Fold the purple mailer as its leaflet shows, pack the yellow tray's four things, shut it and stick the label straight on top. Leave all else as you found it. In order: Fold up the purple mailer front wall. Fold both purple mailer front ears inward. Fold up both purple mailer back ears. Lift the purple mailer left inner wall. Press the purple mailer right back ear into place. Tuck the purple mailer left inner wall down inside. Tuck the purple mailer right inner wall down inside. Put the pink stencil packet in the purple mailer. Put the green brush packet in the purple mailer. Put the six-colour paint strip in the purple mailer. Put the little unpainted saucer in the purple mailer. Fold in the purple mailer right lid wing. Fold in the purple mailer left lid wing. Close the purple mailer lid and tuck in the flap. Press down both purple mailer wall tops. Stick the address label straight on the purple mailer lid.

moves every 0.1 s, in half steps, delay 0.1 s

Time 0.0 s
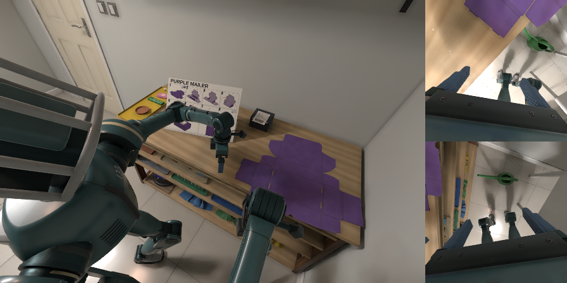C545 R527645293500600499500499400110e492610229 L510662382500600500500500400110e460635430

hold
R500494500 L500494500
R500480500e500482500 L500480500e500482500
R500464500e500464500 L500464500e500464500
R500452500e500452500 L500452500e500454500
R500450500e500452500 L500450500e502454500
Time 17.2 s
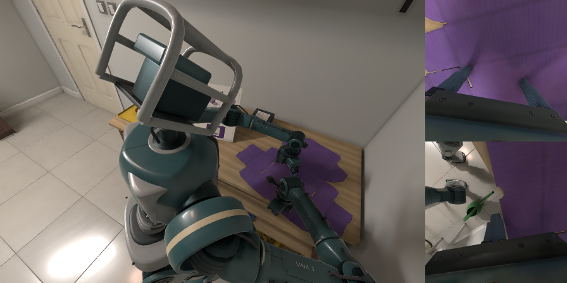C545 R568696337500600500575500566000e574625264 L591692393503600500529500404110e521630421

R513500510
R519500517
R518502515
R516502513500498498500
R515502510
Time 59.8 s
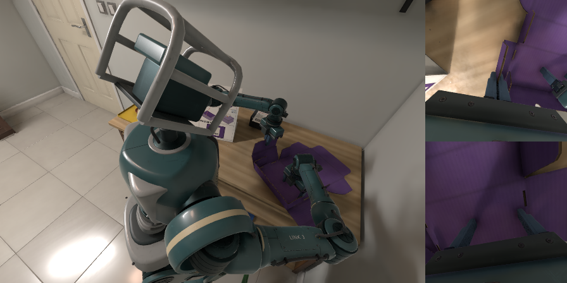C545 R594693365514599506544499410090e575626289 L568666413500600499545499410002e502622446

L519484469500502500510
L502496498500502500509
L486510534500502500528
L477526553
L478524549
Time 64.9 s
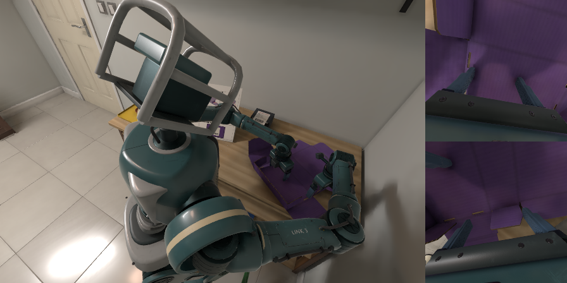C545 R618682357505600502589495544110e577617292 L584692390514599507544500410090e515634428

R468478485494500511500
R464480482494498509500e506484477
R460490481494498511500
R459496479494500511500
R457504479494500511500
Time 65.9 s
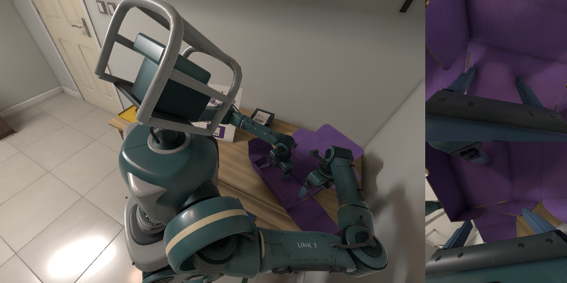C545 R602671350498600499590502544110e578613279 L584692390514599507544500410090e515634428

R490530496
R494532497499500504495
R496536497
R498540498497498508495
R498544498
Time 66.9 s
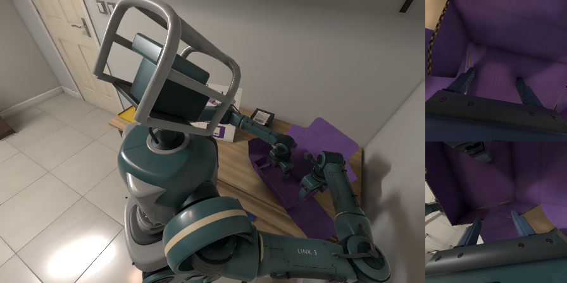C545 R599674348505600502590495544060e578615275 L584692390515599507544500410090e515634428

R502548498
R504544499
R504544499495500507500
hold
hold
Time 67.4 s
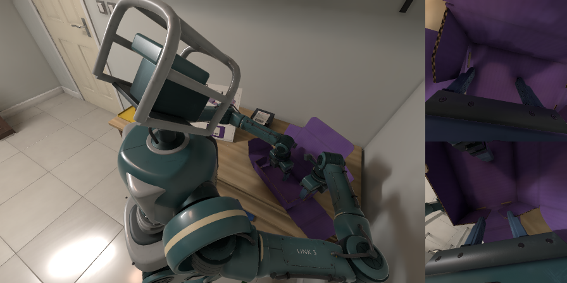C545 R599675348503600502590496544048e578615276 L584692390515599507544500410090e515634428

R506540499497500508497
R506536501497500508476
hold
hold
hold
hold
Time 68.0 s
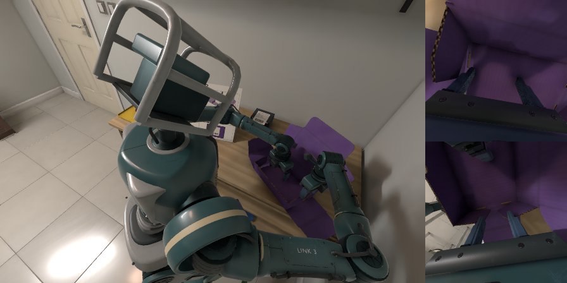C545 R599675348503600501590497544042e578615276 L584692390515599507544500410090e515634428

hold
hold
hold
R506520501494500509500
R504518501491502517500
R506514501491502521500
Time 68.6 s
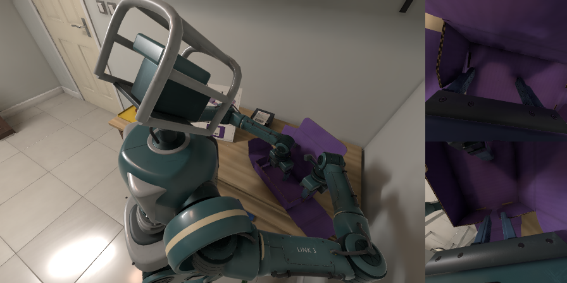C545 R599677348501600500590499544023e578616277 L584692390515599507544500410090e515634428

R506514499491502519508
R504514499494502511500e499500516
R500516498497502506514e500496502
R498518498e500504500
R499520496499500504507e499506494
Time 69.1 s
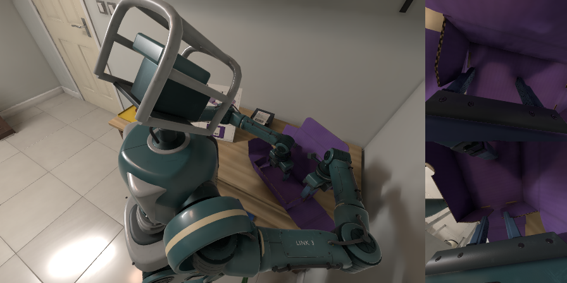C545 R598675348488599494589513543037e578614282 L584692390515599507544500410090e515634428

R499518496e499506494
R499520496498500502508
R498518498
R498520498497500504508
R498518498
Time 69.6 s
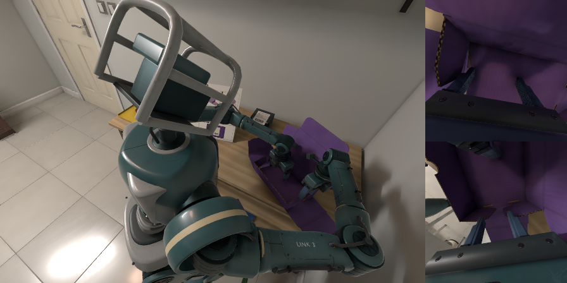C545 R597675347488599494589513543049e578614281 L584692390515599507544500410090e515634428

R498518498499500504508
R496518497
R496520497499500504507
R496518497
R498518498
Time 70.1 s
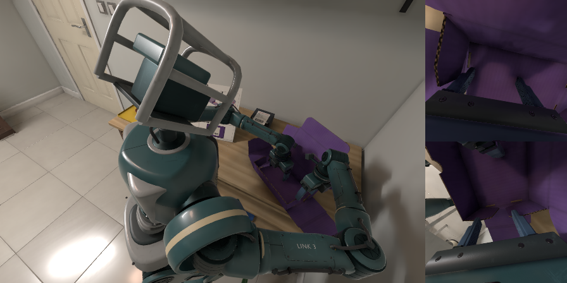C545 R595674346488599494590513543069e578614279 L584692390515599507544500410090e515634428

R500518498
hold
R502516498497500504500
hold
R502516500
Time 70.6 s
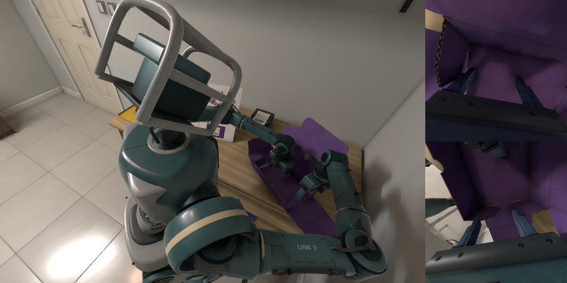C545 R594675346488599494589514543069e578614278 L584692390514599507544500410090e515634428

hold
hold
R502520500500500498500
R502522500503500492500
R502524500506500489500
R498526498506498491500
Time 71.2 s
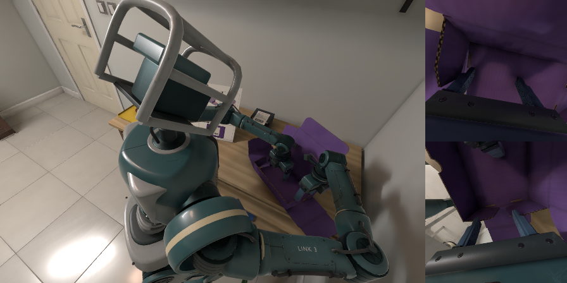C545 R595675346492600496590508543069e578614277 L584692390514599507544500410090e515634428

hold
R495528495498500500495 L491536503
R496530497
R496530497498500502495
R496530497497498504500
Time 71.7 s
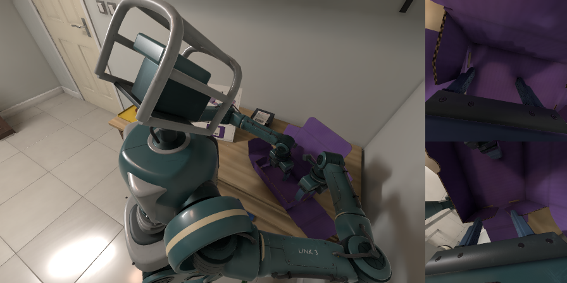C545 R595675346496600498590504543059e578614275 L584692390514599507544500410090e515634428

R498530498497500506495
hold
R499530496497500504495
R499530496
R498528498495498505495
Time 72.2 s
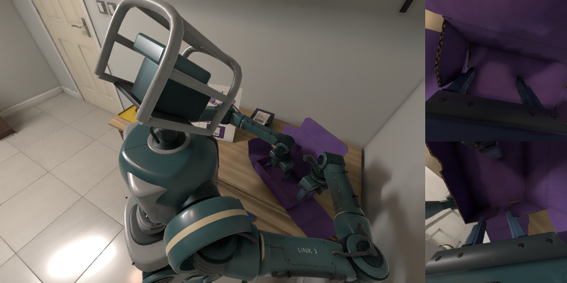C545 R595676346494600498590506543046e578615276 L584692390514599507544500410090e515634428

R500530498
R500528498497500506495
R500528498497500506500
R500526498
hold
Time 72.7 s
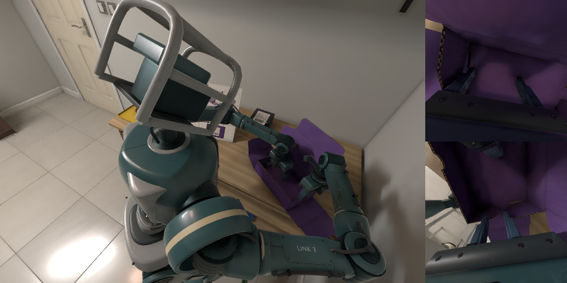C545 R595677346491600496590509543033e578616277 L584692390514599507544500410090e515634428

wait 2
L491498503499498506480
L491460503499498506460
L500422502498498502460
L502404500498498500460
L502404502500500500500e510450512
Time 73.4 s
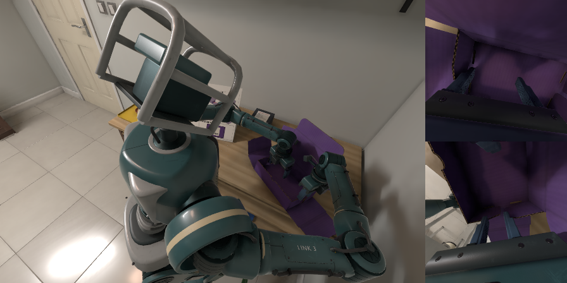C545 R595677346491599496590510543033e578616278 L582687390512599506544500410090e515631430

L501408506500500500460
L493420521500500502460
L481438540497500504460
L470462562495500503460
L462484575493502505466
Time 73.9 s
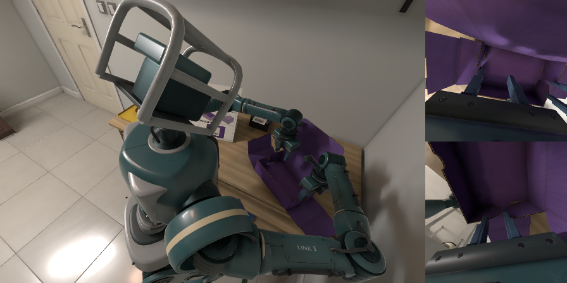C545 R595677346491599496590510543033e578616278 L581663393512599506544500410051e515620435

L456496582491502505500
L456500582491502505500
L458498582493500505500
L458498582493500505500e438490543
L456500582493500505500
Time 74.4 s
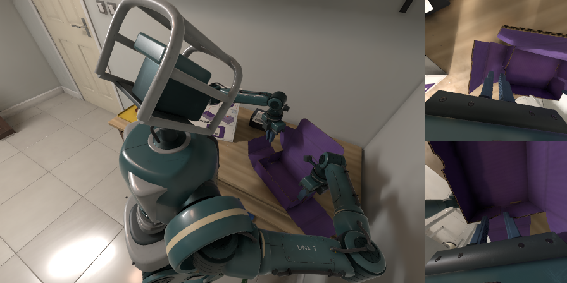C545 R595677346491599496590510543033e578616278 L569658415509600498544494410013e499620449

L459504580493502505500
L468528562495502505500
L479552541497500504500
L491570521
L499572508
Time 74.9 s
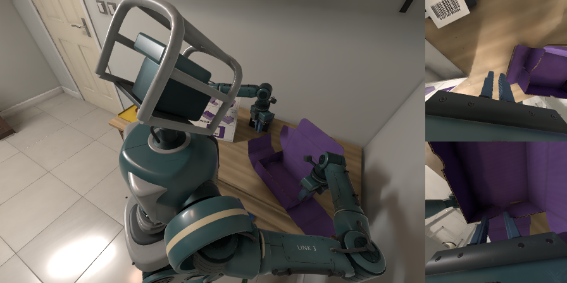C545 R595677346491599496590510543033e578616278 L559663432506600493543491410013e485620456

L502548500
L502518500500500500500
hold
L502502500
L505504497500500500503
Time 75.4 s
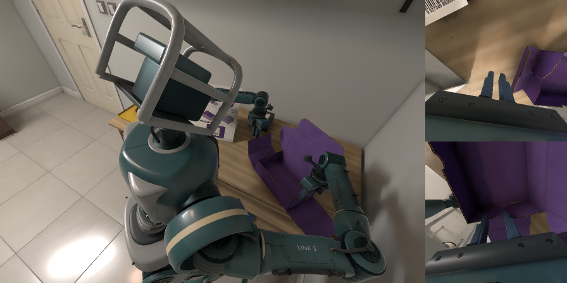C545 R595677346491599496590510543033e578616278 L558672433506600493543491410013e484624456

L509504479496500499500
L516504462492500497518
L521494457481500491500
L523486459468502483522
L520488463463502480500
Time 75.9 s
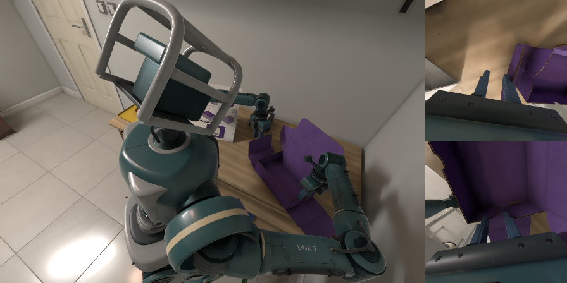C545 R595677346491599496590510543033e578616278 L561672427509599487543484411032e485625455

L521496461461502479522e473514506
L523504461461500479500
L523510461461500479522
L523518459462502482500
L523522459466502482500
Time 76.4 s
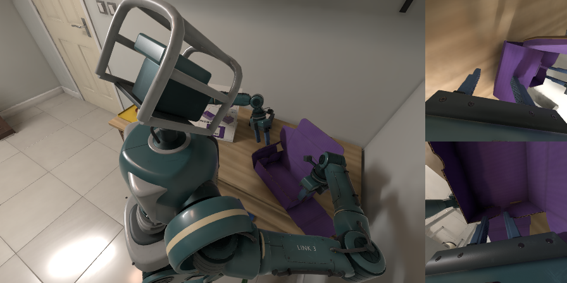C545 R595677346491599496590510543033e578616278 L566670417527585455535448422071e479631455

L524518461480502489492
L524512465493500495485
L524506467
L523506469502500500487
L523506471502500500500
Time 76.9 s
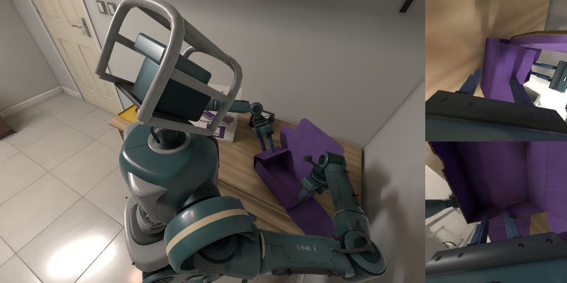C545 R595677346491599496590510543033e578616278 L572673407533574441528433432063e480637452

L523508471504500501497
L518512479517498505500
L512514488531496511497
L507514493539496512500
L507514497540496513500
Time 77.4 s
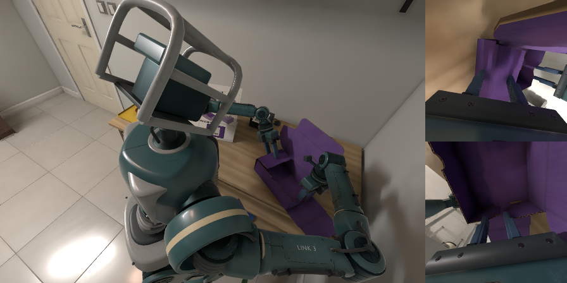C545 R595677346491599496590510543033e578616278 L576675401531581450531442425049e488636449

L505514497543496511500
L505512497543496511500
L504514499545494511500
L504516499545492507496e551476474
L502520500541494499500
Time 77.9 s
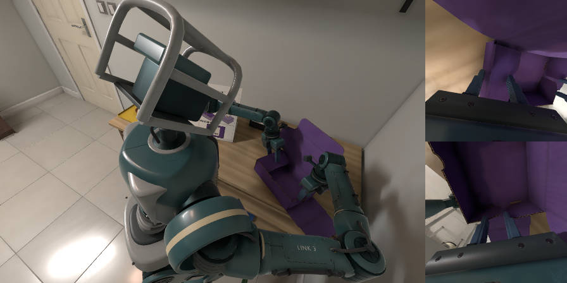C545 R595677346491599496590510543034e578616278 L577677400524596485539477411048e500631445

L499526504532494491491
L497534506525496486500
L497538504519498481490
L497540508515500480488
L495538505509500481490
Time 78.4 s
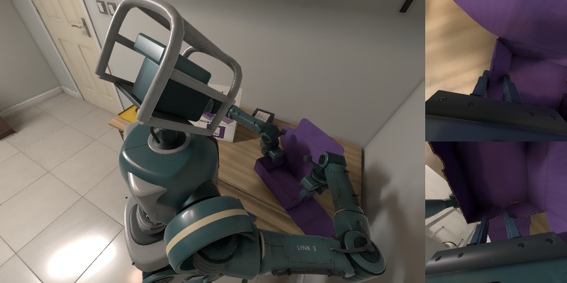C545 R595677346491599496590510543034e578616278 L576682402533593516544500410028e503630442

L492538509508498491490
L492532509508498499490
L493526507507498505482
hold
hold
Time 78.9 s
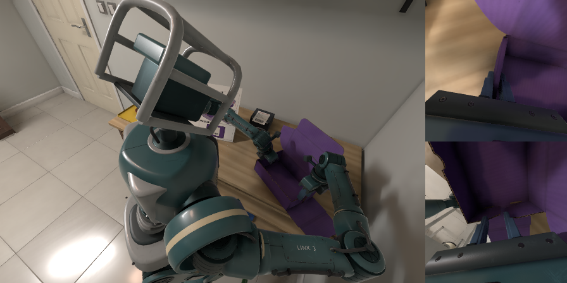C545 R595677346491599496590510543034e578616278 L575685404542588523545502410012e500632444

hold
hold
hold
hold
hold
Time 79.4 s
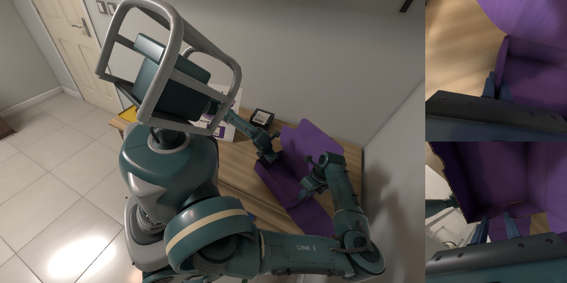C545 R595677346491599496590510543034e578616278 L575685404543588522544501410009e500632444

R502524498 L496528499505496507508
R504522499 L494536499
R504520499 L492542501503498507508
R504518501 L490544500503498505500
L490538500
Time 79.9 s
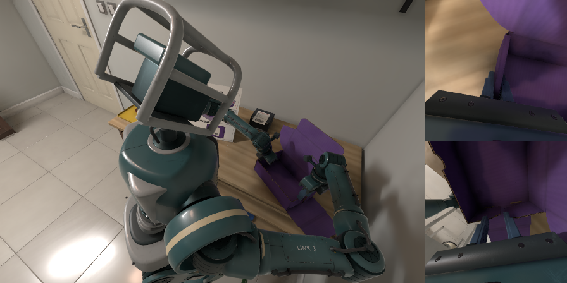C545 R595677346490599495590511543034e578616278 L575688404542588523545502411011e500633443

R502518498 L492536501
L490542500
L488546502
L488546502
hold
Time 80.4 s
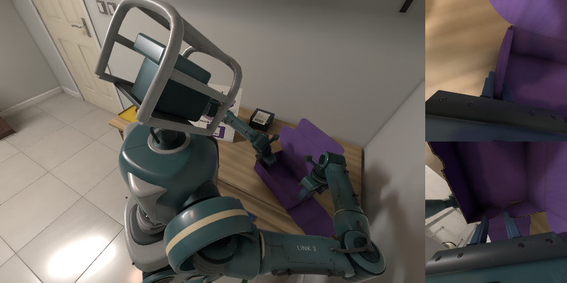C545 R595677347491599496590510543034e578616278 L574690404541588523545502411011e499635443

hold
hold
L489544502
L489548504
L487552504
L487554504
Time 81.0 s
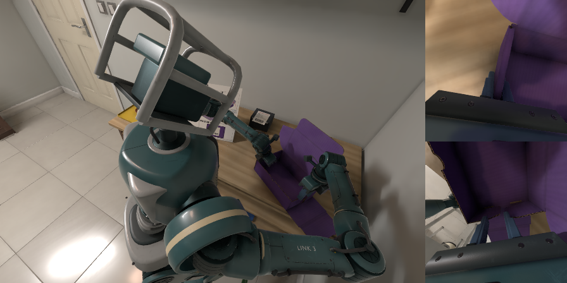C545 R595677347491600496590510543034e578616278 L574690404540589523545502411011e499635443

L487554506
L487554506506500499500
hold
hold
L489556506507500497509
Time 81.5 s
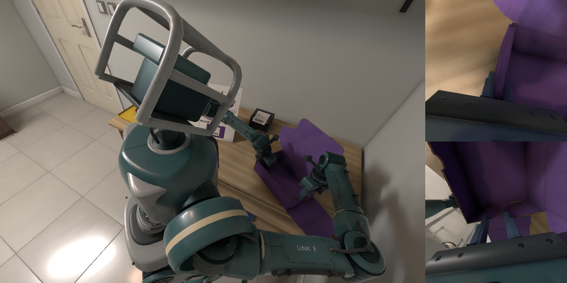C545 R595677347491600496590510543034e578616278 L574690404539589522546502411011e499635443

L489558506507500497510
L489558506509500497509
L489558508
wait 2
L491558507
hold
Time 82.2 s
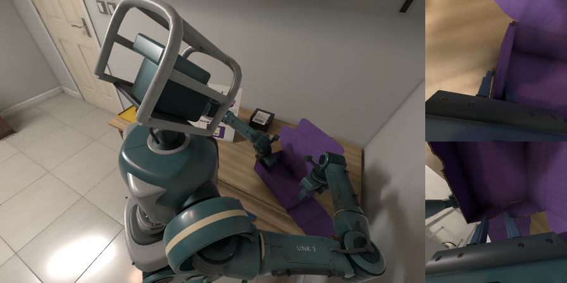C545 R595677346491600496590510543034e578616278 L574691404538590522545503411020e500635443

hold
hold
hold
L491558509
hold
L492560509
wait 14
L492560509507500493497
hold
L492560511509498495497
L492560513509498495497
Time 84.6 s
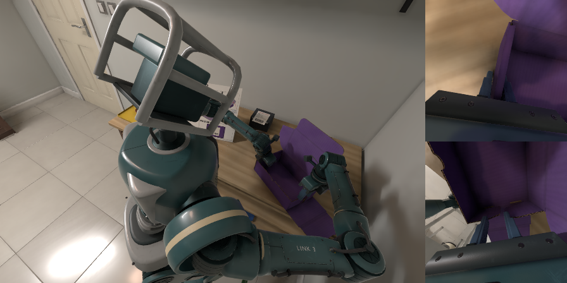C545 R595677346491600496590510543034e578616278 L574691403538590521545502411017e499635443

L492560513511498496497
L492560513511498496497
hold
L492560515513496496497
hold
L492560515513496496497
hold
L492560515513496496497
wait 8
L492560515513496496496
L492560515513496496508
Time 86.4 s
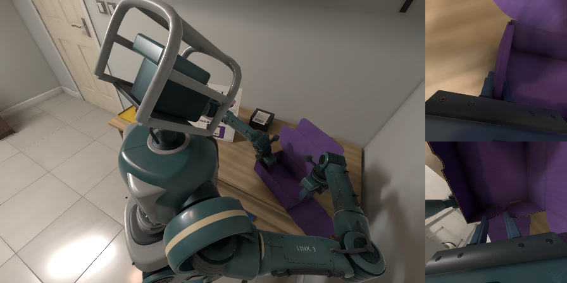C545 R595677346491600496590510543034e578616278 L574691403539590519544501410013e499635443

L492560515513496496510
L492560515511496496507
hold
hold
hold
hold
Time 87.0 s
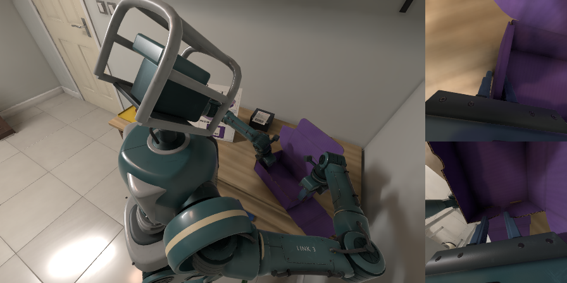C545 R595677346491600496590510543034e578616278 L574691403538590521544502410020e499635443

hold
hold
hold
hold
hold
hold
hold
hold
hold
hold
hold
hold
hold
hold
hold
hold
hold
hold
L496560512
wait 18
R502518500497500504500 L496546510507498495500e494512497
L499530506505498497500
R500516500497500506500 L502514502503500496500
L504500501503500496505
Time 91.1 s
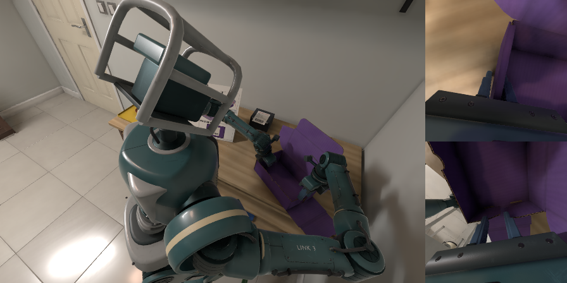C545 R595677346490599495590511543034e578616278 L573691403536591521545503411020e500634443

R500516498497500504500 L506496503511502496500
L507496507519502495511
L505498509525502496500
L505496507527504496506
R500516500 L503498507527504496500
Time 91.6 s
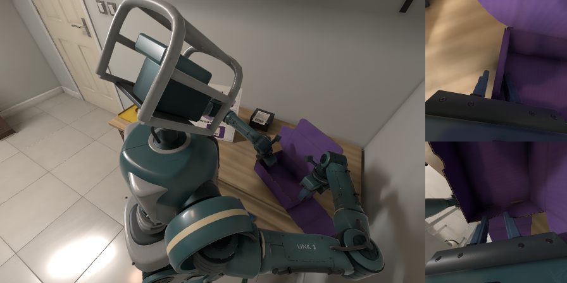C545 R595677346488599494589513543034e578616279 L574689405538587532543513411036e502633441

L503498507523502498500
L501504504514500498500
L499510504
L500516502502500500500
L498518502
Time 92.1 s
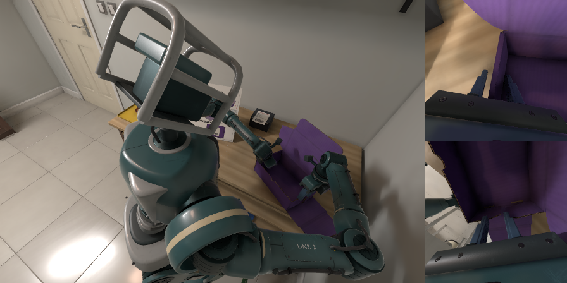C545 R595677346488599494589513543034e578616279 L575688405540581542542524413038e505633439

L500518502502500500497
hold
L497516504502500500497
hold
L497516506502498500497
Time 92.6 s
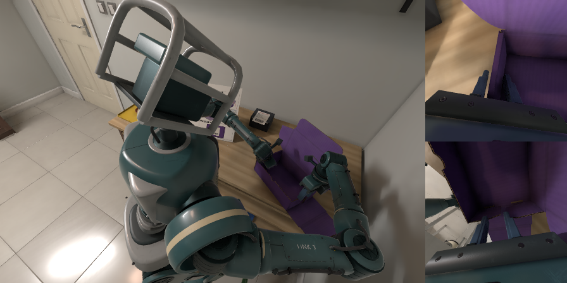C545 R595677346488599494589513543033e578616279 L575688405540581542541524412033e506633439

hold
L497516506502498500497
hold
L497516506502498500497
hold
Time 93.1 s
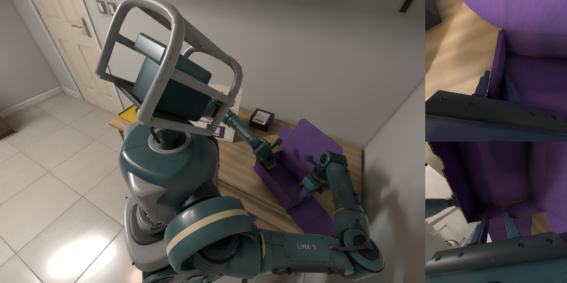C545 R595677346488599494589513543033e578616279 L575688405540582542542524413026e506633439

hold
L497520506502500498500
L497524506
L497528508504500499500
L495532507e498506498
L495536507504500499500
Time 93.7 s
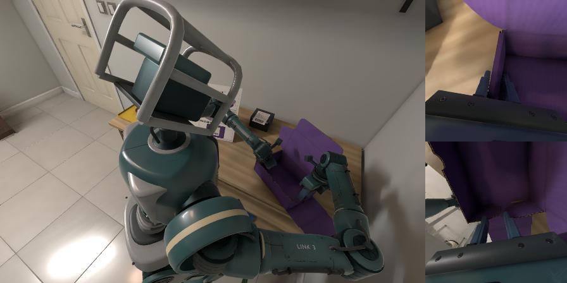C545 R595677346488599494589513543034e578616279 L575688405540581543542525413026e506633438

L494542509
L494546509504500499500
L492548511507500497500
L492552511
L492556511
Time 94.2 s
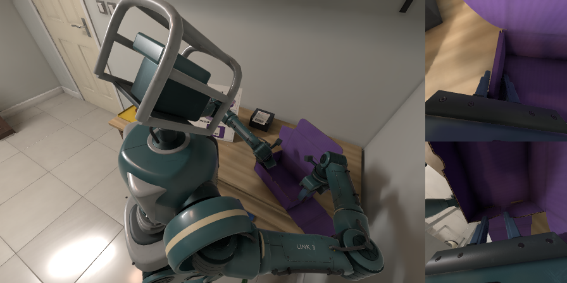C545 R595677346488599494589513543034e578616279 L575688405541581543542525413026e506633439

hold
hold
hold
hold
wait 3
R500496500
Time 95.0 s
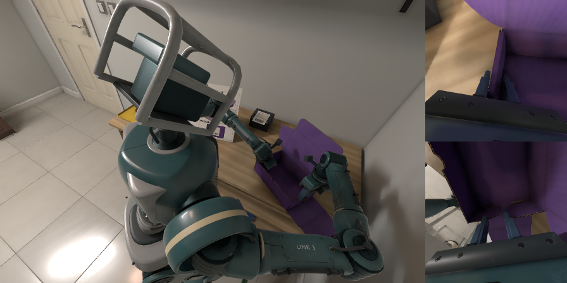C545 R595677346488599494589513543034e578616279 L575689405540581542542524413026e506633439

R502474498502500502500
R511456494516500503500
R521452485530502503500
R532460477546502503500
R536468476554502505500
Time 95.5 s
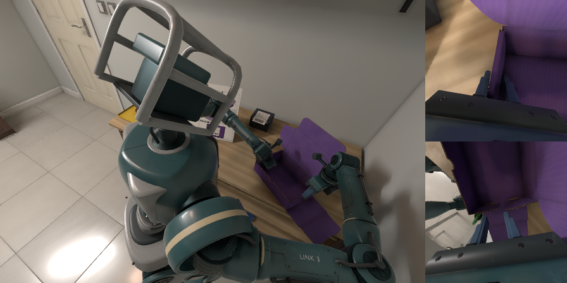C545 R597668344487599509590508544034e578614272 L575689405540581542542524413026e506633439

R527482482538502504500e483506430
hold
R503502505
hold
hold
